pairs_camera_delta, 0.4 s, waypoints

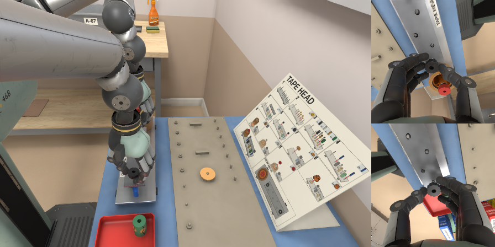R -135 122 570, -7 78 63, 98 17 -10, 25, tips 0 -21 145, 23 15 145, 0 22 147, -23 16 146. L -160 -14 731, -7 78 62, -95 -25 20, 24, tips 0 19 144, 23 -17 145, 0 -23 147, -23 -15 145. Base. Camera 583, 7 -77 -63

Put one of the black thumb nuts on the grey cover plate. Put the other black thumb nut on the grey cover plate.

R: position x=+0 y=+3 z=+3 rotation rx=+0.0 ry=+0.1 rz=+0.1 grip=-15 thumb thumb_x=+0 thumb_y=+3 thumb_z=-1 index index_x=+0 index_y=+1 index_z=+0 middle middle_x=+0 middle_y=-5 middle_z=-2 ring ring_x=+0 ring_y=+1 ring_z=+0 | L: position x=+0 y=+2 z=+4 rotation rx=+0.0 ry=+0.0 rz=+0.1 grip=-14 thumb thumb_x=+0 thumb_y=-6 thumb_z=-2 index index_x=+0 index_y=+0 index_z=+0 middle middle_x=+0 middle_y=+11 middle_z=-3 ring ring_x=+0 ring_y=-1 ring_z=+0 | base forward=+0 left=+0 turn_left=+0.0
